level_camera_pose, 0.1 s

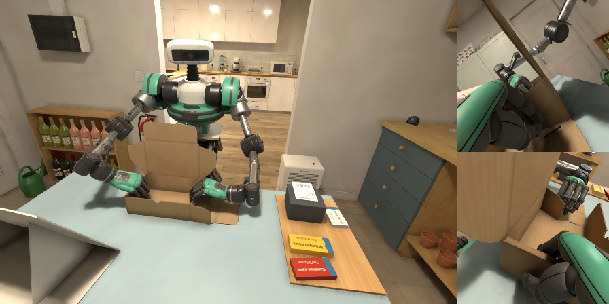R -328 513 691, 9 92 39, 100 -8 -5, 3, tips 20 41 122, 21 59 126, 4 58 123, -13 57 121, -27 56 109. L -99 512 666, -69 71 16, 69 70 -15, 0, tips 14 -41 123, 22 -51 126, 5 -50 125, -13 -51 122, -27 -53 109. Base. Camera 1341, 2 43 90, 100 -4 0
R418628423509592539600492495003t500500500i500500500m500500500r500500500l500500500 L475628417431571516569570485000t500500500i500500500m500500500r500500500l500500500 B500500500

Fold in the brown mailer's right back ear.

R418632423509591541600493493000t500528485i499479491m500495498r500497499l501499500 L480624415438578510577563490000t501497500i500502499m500501499
